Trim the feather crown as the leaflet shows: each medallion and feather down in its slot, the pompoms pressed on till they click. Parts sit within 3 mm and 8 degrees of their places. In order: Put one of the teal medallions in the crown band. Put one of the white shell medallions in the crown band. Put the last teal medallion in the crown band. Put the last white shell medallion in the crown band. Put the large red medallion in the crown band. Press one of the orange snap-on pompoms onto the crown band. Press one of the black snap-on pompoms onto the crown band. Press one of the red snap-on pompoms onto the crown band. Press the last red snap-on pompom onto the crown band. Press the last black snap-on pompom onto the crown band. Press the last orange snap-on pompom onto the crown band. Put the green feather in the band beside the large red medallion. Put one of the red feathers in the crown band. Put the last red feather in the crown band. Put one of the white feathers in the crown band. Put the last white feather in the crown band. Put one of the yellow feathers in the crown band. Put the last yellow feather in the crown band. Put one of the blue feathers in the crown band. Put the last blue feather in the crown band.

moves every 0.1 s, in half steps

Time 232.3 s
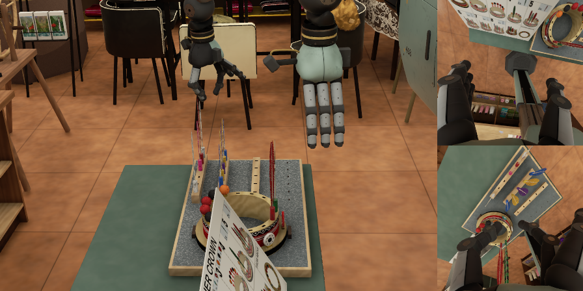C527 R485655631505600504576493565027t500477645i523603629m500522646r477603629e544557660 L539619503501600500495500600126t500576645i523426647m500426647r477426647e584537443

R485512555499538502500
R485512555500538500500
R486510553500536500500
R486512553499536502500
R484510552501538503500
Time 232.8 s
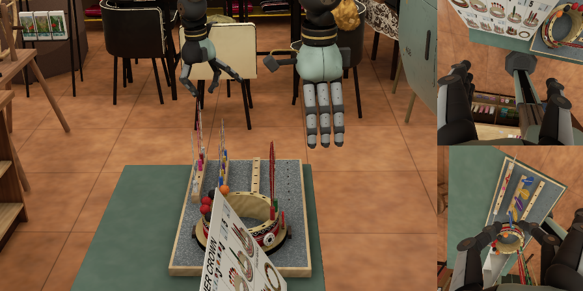C527 R481659645505600502592494538027t500477645i523603629m500522646r477603629e545563665 L539619503501600500495500600126t500576645i523426647m500426647r477426647e584537443

R485510555502538501500
R485510555500536500500
R485512551499536502500
R487516547499536502500
R489518537502530501500
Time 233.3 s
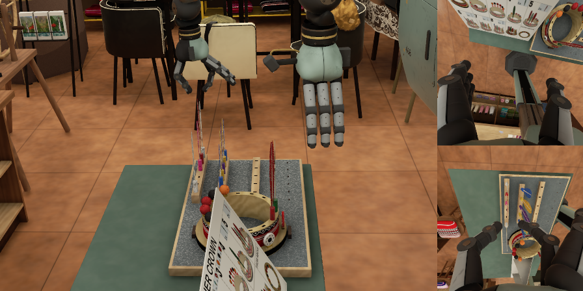C527 R476663661505600500600495500027t500477645i523603629m500522646r477603629e544569667 L539619503501600500495500600126t500576645i523426647m500426647r477426647e584537443

R495518522502522501500
R500514509502514501500
hold
R503498499
hold
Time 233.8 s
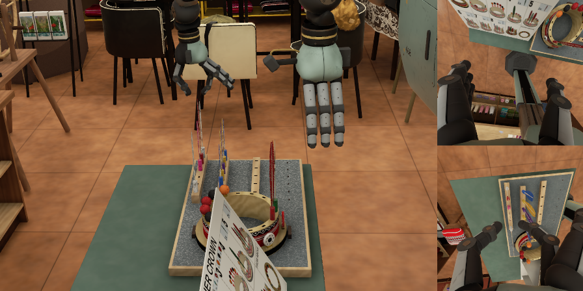C527 R475666663505600500600495492027t500477645i523603629m500522646r477603629e543571667 L539619503501600500495500600126t500576645i523426647m500426647r477426647e584537443

R503498499
R503508499t500503500m500497500
R504526497t500505500m500495500
R504540497
R503544499t500505500m500495500
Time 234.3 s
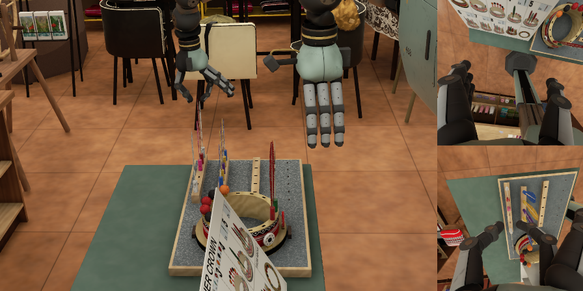C527 R475671663505600500600495492020t500480645i523603629m500518646r477603629e542574667 L539619503501600500495500600126t500576645i523426647m500426647r477426647e584537443

R503534499t500505500m500495500
R504520497m500495500
R504508497t500504500m500495500
Rt500504500m500495500
R503498499t500504500m500495500
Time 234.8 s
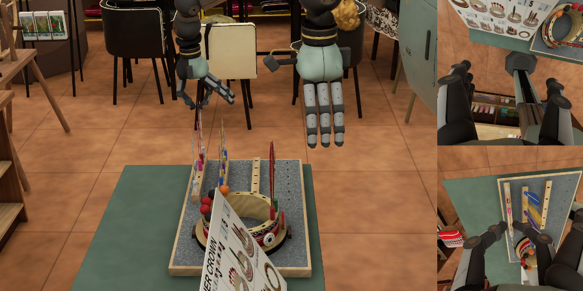C527 R475677663505600500600495492006t500487645i523603629m500510647r477603629e542577667 L539619503501600500495500600126t500576645i523426647m500426647r477426647e584537443

Rt500504500m500495500
Rt500504500m500495500
Rt500504500m500496500
Rt500504498m500493497r500499501
Rt500513493i500495504m500479488r500496503
R503488499t500521488i500494505m500468478r500494505
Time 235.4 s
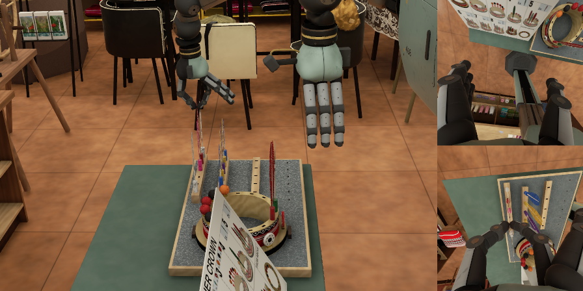C527 R475677663505600500600495492000t500490644i523602630m500506646r477602630e542577667 L539619503501600500495500600126t500576645i523426647m500426647r477426647e584537443

R503470499t500523486i500494505m500465475r500494505
R505456498i500494505r500494505
R511454497i500494505m500466476r500494505
R521462495i500493505r500493505
R534476491t500522488i500493504r500493504
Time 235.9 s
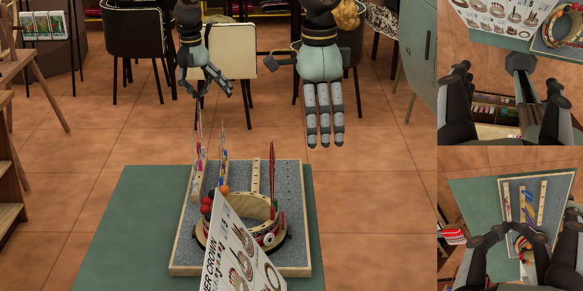C527 R476668662505600500600495492000t500492643i523593637m500505646r477593636e544572669 L539619503501600500495500600126t500576645i523426647m500426647r477426647e584537443

R539484482i500493504r500493504
R534484466i500493504r500493504
R522480444i500493504r500493504
R509470423i500493503r500493504
R500462410499496497500
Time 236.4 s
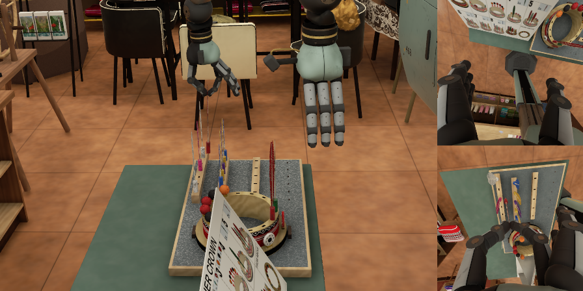C527 R484663653504600500600496492000t500492644i523582643m500505646r477583643e548569672 L539618503501600500495500600126t500576645i523426647m500426647r477426647e584537443

R497460402499492497500i500496502r500496502e471474448
R498462404501490498500e473466443
R502464413500488500500e478468448
R509468419498488499500
R514474426498488499500e486474457
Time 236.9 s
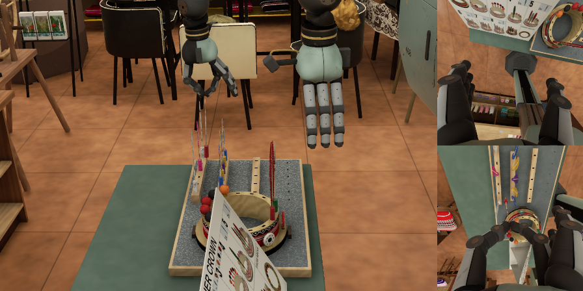C527 R483653626506600500600494502000t500492644i523577645m500505646r477578645e542561660 L539619502501600500495500600126t500576645i523426647m500426647r477426647e584537443

R523478431499488497500e490470459
R530480434501488498500e494476468
R538482436500488500500
R544486442499490497500
R551488445499488497500
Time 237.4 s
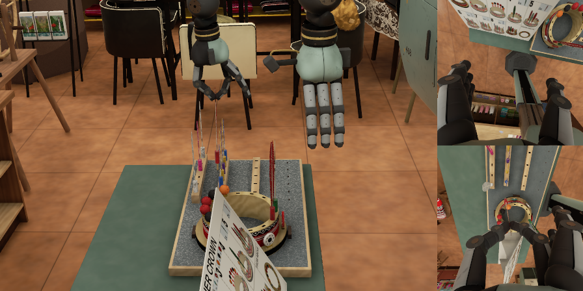C527 R491648608507600501599493513000t500492644i523577646m500505646r477578645e541555653 L539619502501600500495500600126t500576645i523426647m500426647r477426647e584536443

R559492447500488500500e506478485
R567496449500488500500e510470485
R580498447499486497500
R584500447499484497500
R583504449501486498500
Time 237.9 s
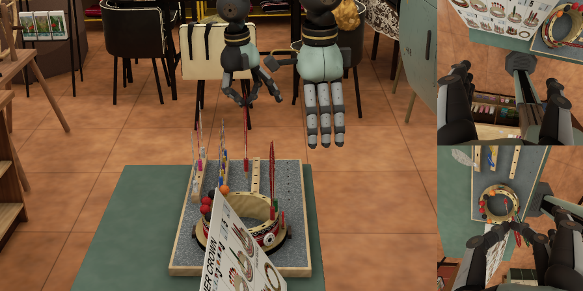C527 R510647593508600502596492525000t500492644i523577646m500505646r477578645e543550651 L539619502501600500495500600126t500576645i523426647m500426647r477426647e584536443

R572512457501488498500
R558520467499490497500
R542528477499492497500
R523532487499494497500e488512485
R509526496500496500500
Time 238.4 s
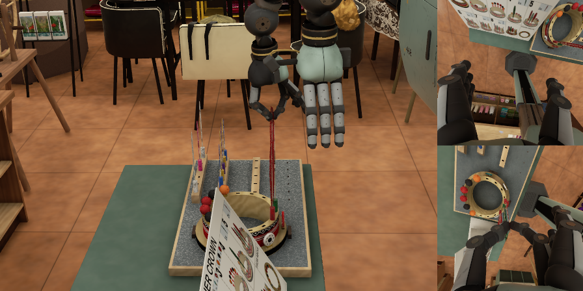C527 R524652584509600503594491533000t500492644i523577646m500505646r477578645e540552646 L539619502501600500495500600126t500576645i523426647m500426647r477426647e584537443

R504512500500498500500
hold
hold
hold
R499508506498500499500
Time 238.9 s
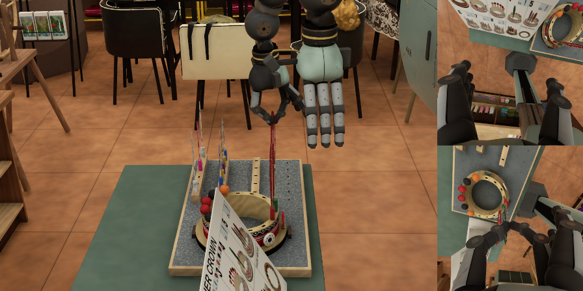C527 R524655584509600504593490534000t500492644i523577646m500505646r477578645e540552646 L539619502501600500495500600126t500576645i523426647m500426647r477426647e584537443

R494516508
R495518504497500501500
R499514502
R504512502
R504510502
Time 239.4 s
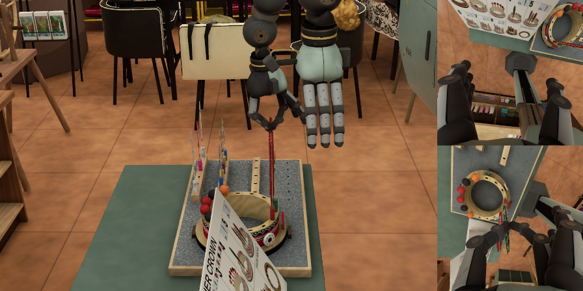C527 R523659585509600502593491535000t500492644i523577646m500505646r477578645e539555647 L539619503501600500495500600126t500576645i523426647m500426647r477426647e584537443

R502510501
R502508501
R502508501
R502508501
hold
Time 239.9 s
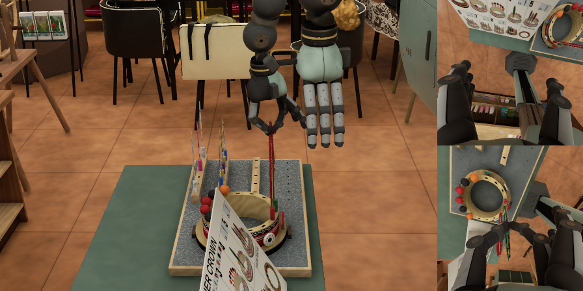C527 R523662585509600502593491535000t500492644i523577646m500505646r477578645e538557647 L539619502501600500495500600126t500576645i523426647m500426647r477426647e584537443

R504502502
hold
hold
R502506501
R502512501
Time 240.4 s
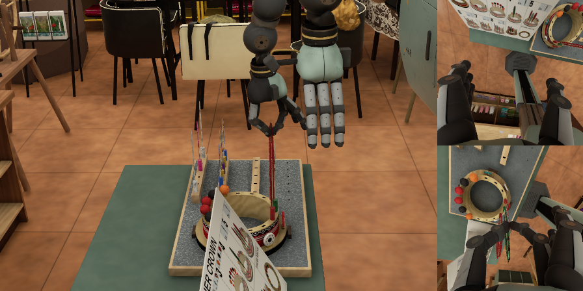C527 R523663585509600502593491535000t500492644i523577646m500505646r477578645e538557647 L539619502501600500495500600126t500576645i523426647m500426647r477426647e584537443

R502516501
R502512501
R502510501
R503506499
hold
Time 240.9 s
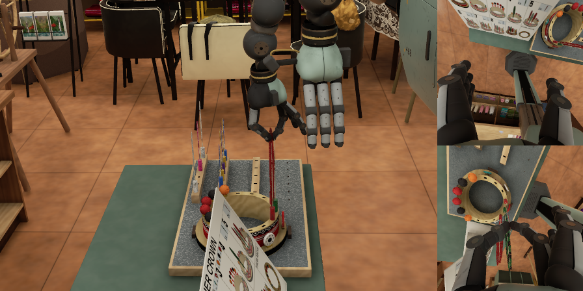C527 R523666585509600502593491534000t500492644i523577646m500505646r477578645e536559646 L539619502501600500495500600126t500576645i523426647m500426647r477426647e584537443

R504502502
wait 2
R502500501t500516491m500472483
R502498501t500506498m500490496
Rt500499500m500500501
R502496501m500501500
hold
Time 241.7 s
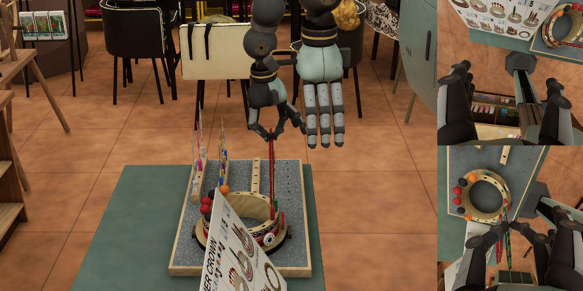C527 R523666585509600502593491535000t500490644i523577646m500508647r477578645e537559646 L539619502501600500495500600126t500576645i523426647m500426647r477426647e584537443

Rt500500499m500500499
Rt500497499m500502499
Rt500493500i500508496m500508499r500508496
Rt500491501i500514492m500509500r500514492
Rt500494501i500519488m500506500r500514492
R504488502i500515490m500503501r500513491
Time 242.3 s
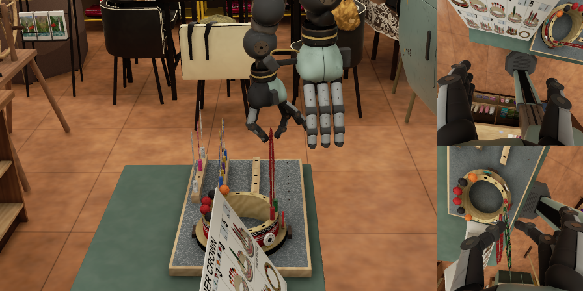C527 R523666585509600502593491535015t500483644i523590639m500516646r477590639e537559646 L539619502501600500495500600126t500576645i523426647m500426647r477426647e584537443

R504466502t500495501i500511492m500504501r500512491
R501448503t500494501i500507495m500506501r500509493
R497444505m500505500r500506495e517466502
R490452511t500497500i500502498
R475470521i500501499
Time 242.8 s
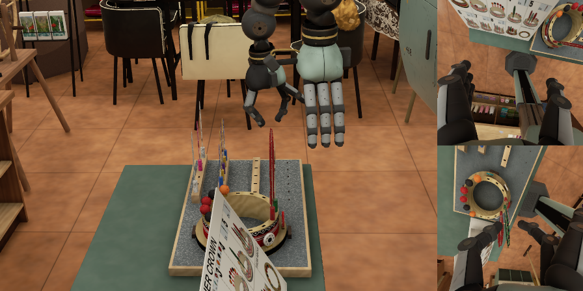C527 R522654586509600502593491535027t500477645i523602630m500521647r477602630e541552648 L539618502501600500495500600126t500576645i523426647m500426647r477426647e584536443

R457488534
R440504545500502500500
R429516553500508500500
R422526559499518502500
R421530560500524504500
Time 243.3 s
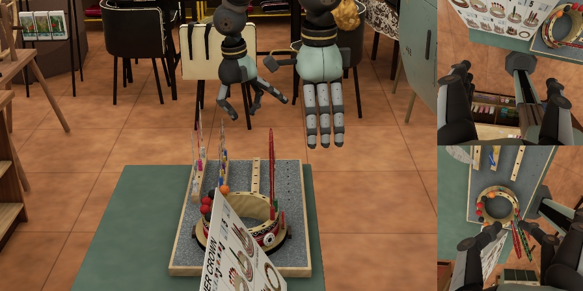C527 R507655597509600502595491531028t500477645i523602629m500522647r477602629e541556652 L539619502501600500495500600126t500576645i523426647m500426647r477426647e584536443

R420530562500526504500e488526501
R421530560500526504500e486524493
R419530559500526504500
R423530557502524505500e477542488
R429530553503522504500e477550488
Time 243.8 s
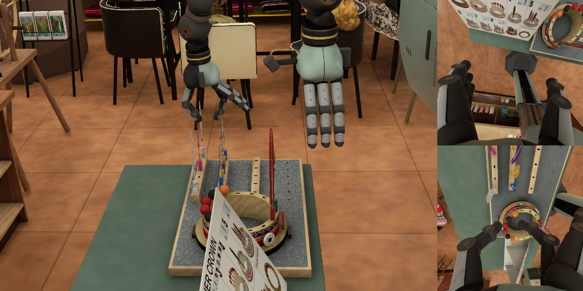C527 R482665615507600500600493504028t500476645i523602629m500522647r477602629e537564651 L539619503501600500495500600126t500576645i523426647m500426647r477426647e584537443

R443530545501520503500
R462530530501516503500
R481524515501510503500
R495512504
hold
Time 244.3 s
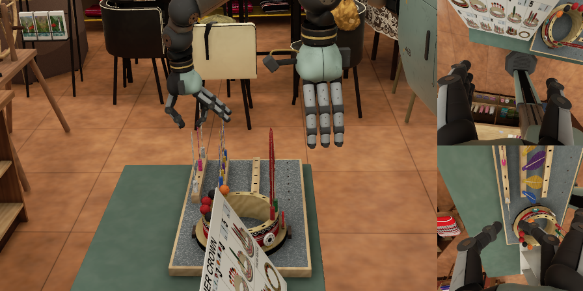C527 R472672622506600499600494492028t500476645i523602629m500522647r477602629e533572649 L539619503501600500495500600126t500576645i523426647m500426647r477426647e584537443

hold
hold
R500516500t500503500m500497500
R500534500t500505500m500495500
R502542501t500505500e491542500
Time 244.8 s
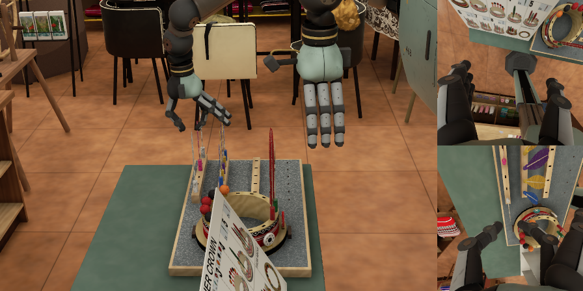C527 R472676622505600500600495492024t500478645i523602629m500520647r477602629e532574648 L539619503501600500495500600126t500576645i523426647m500426647r477426647e584537443

R502540501t500505500m500495500
R502528501t500505500m500495500
R502514501t500505500m500495500
Rt500505500m500495500
R504500500t500505500m500495500
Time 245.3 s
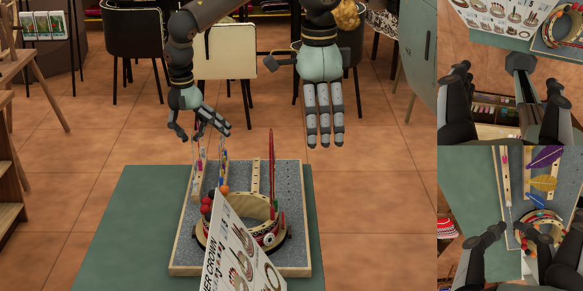C527 R472683622505600500600495492011t500485645i523602629m500513647r477602629e531580649 L539619503501600500495500600126t500576645i523426647m500426647r477426647e584537443

Rt500505500m500495500
Rt500505500m500495500
Rt500505500m500495500
Rt500505500m500495500
Rt500508496i500498502m500486493r500498502
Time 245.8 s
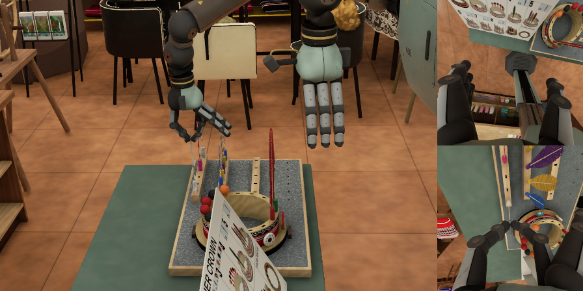C527 R472683622505600500600495492000t500491646i523602629m500508648r477602629e531580649 L539619503501600500495500600126t500576645i523426647m500426647r477426647e584537443

R503496499t500517490i500494505m500472482r500494505
R503480499t500524485m500464473
R502458501i500494505m500465475r500494505
R504442502t500524486i500494505m500465475r500494505
R504430500i500493505r500493505
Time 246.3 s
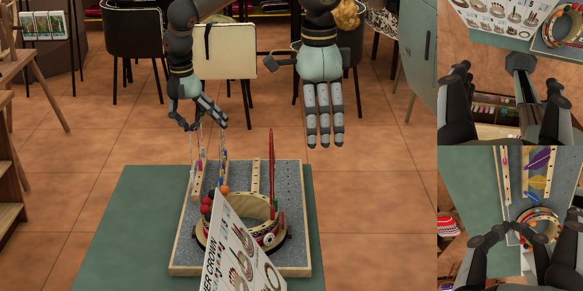C527 R472673622505600500600495492000t500492644i523594636m500506646r477594636e532575650 L539619503501600500495500600126t500576645i523426647m500426647r477426647e584537443

R504414500i500493505r500493505
R505400498r500494504
R509402491i500495503r500494504
R514414487500498500500e515440481
R520440483500486500500e515444481
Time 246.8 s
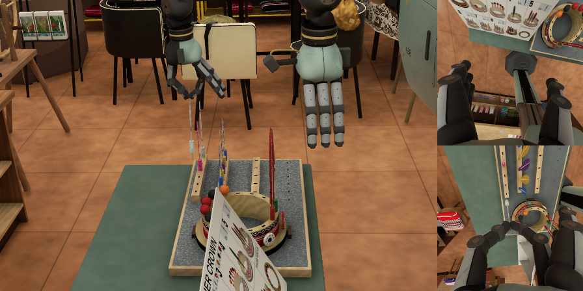C527 R473651620505600499600495493000t500492644i523586641m500506646r477586642e537561649 L539619503501600500495500600126t500576645i523426647m500426647r477426647e584537443

R525460477500474500500i500497501e509466487
R529482470501466498500
R529494466501464498500i500497501r500501499
R530500464501462498500i500495502
R528500463498462499500i500495502r500500499
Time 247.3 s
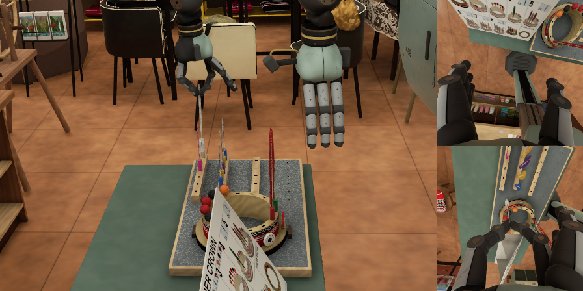C527 R480646611505600502596494527000t500492644i523580644m500506646r477585642e539555647 L539619503501600500495500600126t500576645i523426647m500426647r477426647e584537443

R528498460498464499500r500498501
R528498460500462500500r500496502
R526498459500462500500r500495502
R524498458501464498500
R524498458501462498500r500497501
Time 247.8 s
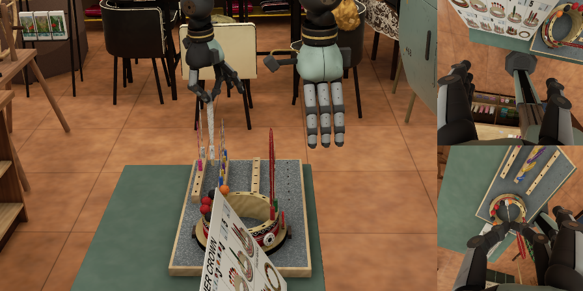C527 R487646600505600504581493559000t500492644i523578645m500506646r477579644e539552643 L539619503501600500495500600126t500576645i523426647m500426647r477426647e584537443

R524500458500462500500
R523500460500462500500
R523498460500464500500e498486470
R524498458500464500500
R526498459500462500500
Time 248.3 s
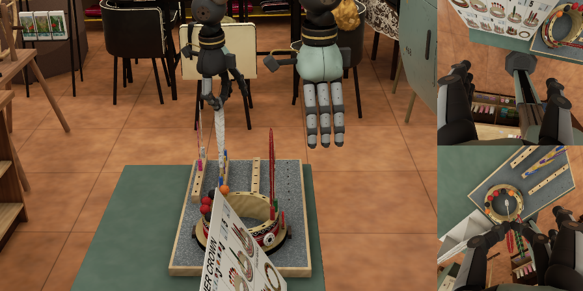C527 R493646588504600506555493583000t500492644i523578645m500506646r477579644e539548636 L539619502501600500495500600126t500576645i523426647m500426647r477426647e584536443

R526500459498462499500
R524498458501462498500e494500472
R523498460500464500500
R523500460500464500500
R525502461500462500500
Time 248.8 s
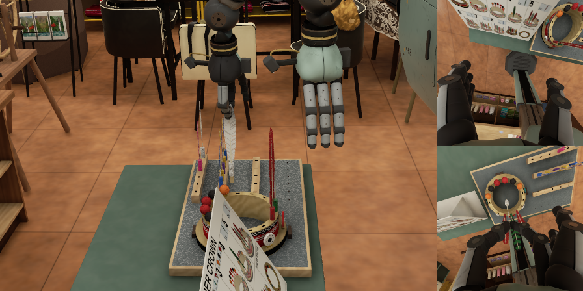C527 R499646577502600508522492597000t500492644i523578645m500506646r477579644e538547630 L539619502501600500495500600126t500576645i523426647m500426647r477426647e584536443

R527502462500462500500
R527502462500462500500
R527504462500462500500
R528508463500462500500
R531512467500464500500
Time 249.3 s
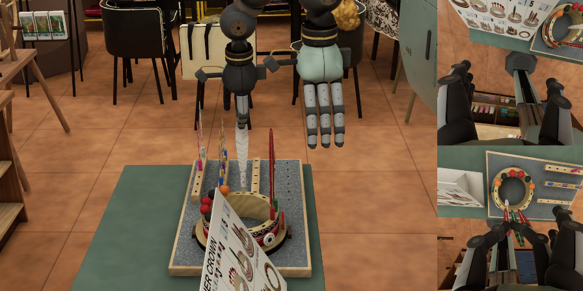C527 R506648566499600508486492599000t500492644i523578645m500506646r477579644e539545622 L539619502501600500495500600126t500576645i523426647m500426647r477426647e584536443

R531516471500464500500
R532520474500462500500
R533524481500462500500
R534528486500462500500
R530530491500466500500
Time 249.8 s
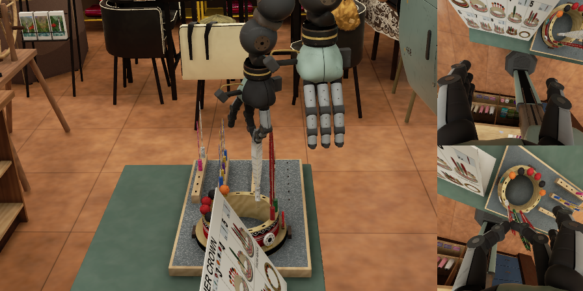C527 R514655560496600508453491588000t500492644i523578645m500506646r477579644e538546617 L539619502501600500495500600126t500576645i523426647m500426647r477426647e584536443

R524532492500468500500
R516530495500474500500
R509524500500482500500e498506486
R504514502e500502491
Re499502497
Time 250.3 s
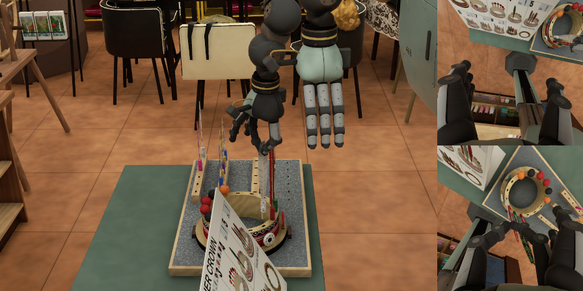C527 R516661558495600507438491578000t500492644i523578645m500506646r477579644e538547613 L539619502501600500495500600126t500576645i523426647m500426647r477426647e584537443

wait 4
R503498504
hold
hold
hold
R501508507
R500516513497498501500
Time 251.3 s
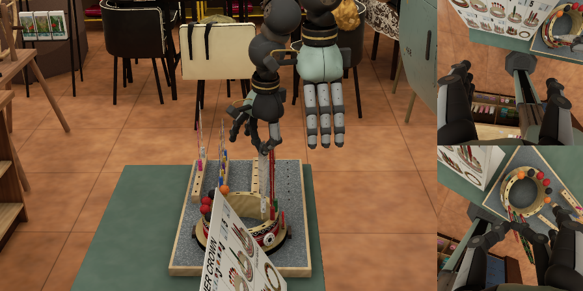C527 R516662559495600507439491578000t500492644i523578645m500506646r477579644e537548614 L539619502501600500495500600126t500576645i523426647m500426647r477426647e584537443

R501516512
R502512505
R502510501
R502510501
R502510501
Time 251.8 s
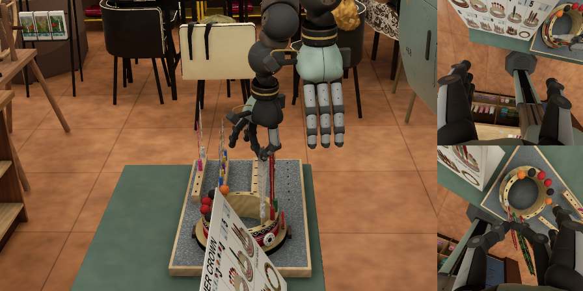C527 R516665560494600506438492578000t500492644i523578645m500506646r477579644e536550615 L539619502501600500495500600126t500576645i523426647m500426647r477426647e584537443

R504510502
R503508504
R503508504
hold
hold
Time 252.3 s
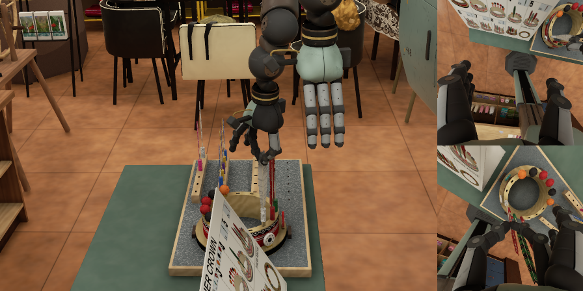C527 R516668560494600506438492578000t500492644i523578645m500506646r477579644e535552614 L539619502501600500495500600126t500576645i523426647m500426647r477426647e584537443

hold
R501506503
R501514503
R504516502
R504514502
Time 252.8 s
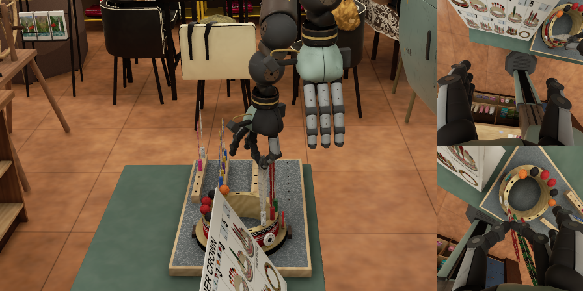C527 R516671560494600506438492578000t500492644i523578645m500506646r477579644e534553614 L539619502501600500495500600126t500576645i523426647m500426647r477426647e584537443

R501510503
R501506503
hold
hold
hold
R504502502t500518490m500472483
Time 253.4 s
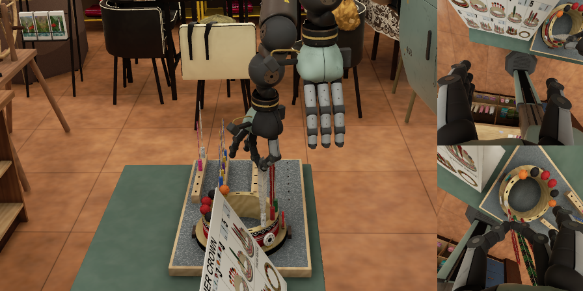C527 R516672560494600506438492578000t500492644i523578645m500506646r477579644e534554613 L539619502501600500495500600126t500576645i523426647m500426647r477426647e584537443

R504500502t500506497m500490495
R504498502t500499500m500500501
Rm500500499
R503498504t500499500m500500499
Rm500500499
Rt500497500m500502500
Rt500493500i500508496m500507500r500508496
Rt500491500i500513493m500508500r500516491
Rt500494500i500514492m500506500r500516490
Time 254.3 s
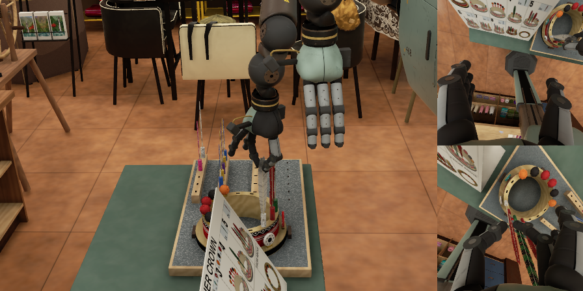C527 R516672560494600506438492578011t500485644i523585642m500514646r477586641e534554614 L539619502501600500495500600126t500576645i523426647m500426647r477426647e584537443

Rt500499500i500513492m500501500r500514490
R504480502t500497500i500511493m500503500r500510493
R504456502t500494500i500509493m500506500
R502440505500508500500r500504497
R501438507498516499500i500503497
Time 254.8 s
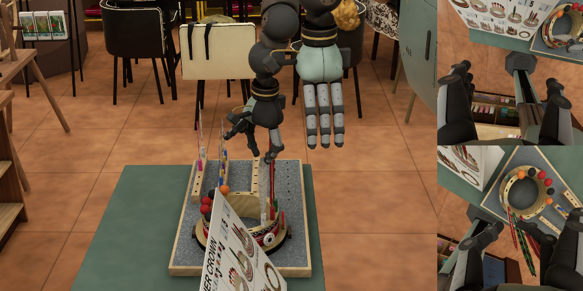C527 R516666560494600506438492578022t500480645i523600632m500519646r477601630e536549616 L539619502501600500495500600126t500576645i523426647m500426647r477426647e584537443

R496444516498522499500i500504496
R491456529500526500500
R487468543500528500500i500503498
R483476554500532500500
R481486562500534500500i500503497
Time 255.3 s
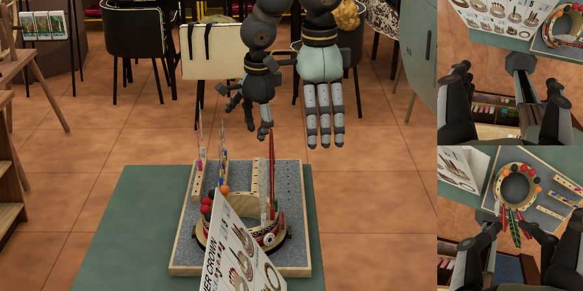C527 R514654567496600506458492591027t500477645i523601631m500522646r477603629e539545626 L539619502501600500495500600126t500576645i523426647m500426647r477426647e584537443

R481494567500536500500
R480500569500536500500i500501499
R479506570500536500500e505508546
R478508568500536500500
R478508568500538500500
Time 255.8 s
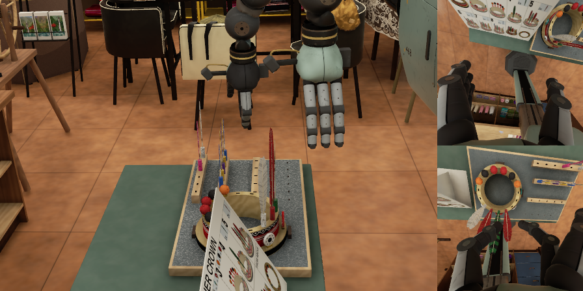C527 R507654585499600507491493599027t500477645i523603629m500522646r477603629e541547639 L539619502501600500495500600126t500576645i523426647m500426647r477426647e584537443

R478510568500538500500
R478510568500536500500e498534551
R480510569500536500500e500538552
R478510568500536500500e505528543
R478510568500538500500e507518535
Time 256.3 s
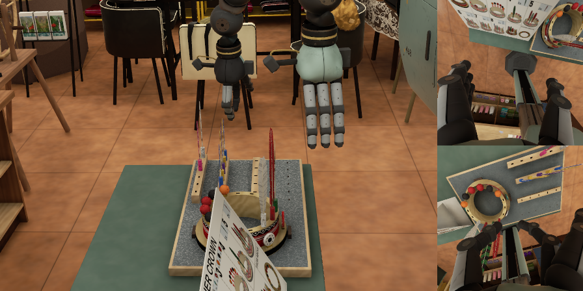C527 R500657605502600506529493595027t500477645i523603629m500522646r477603629e542554653 L539619503501600500495500600126t500576645i523426647m500426647r477426647e584537443

R479510566499538502500
R479510566501536503500
R479510566500536500500
R479510566500536500500
R478510568500536500500
